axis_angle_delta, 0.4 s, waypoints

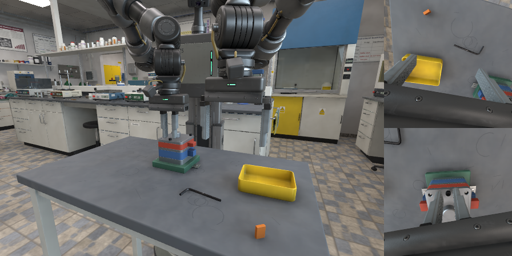R 453 10 114, 0 0 -100, -1 -100 0, 20. L 587 208 156, 0 0 -100, -17 -98 0, 110. Camera 987 234 267, -94 -27 -23, -27 96 0

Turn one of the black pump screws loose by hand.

right position: -0.1 0.1 -0.7; rotation: -0.02 -0.13 0.99 1.2; gripper: 0.0
left position: -0.1 0.0 0.0
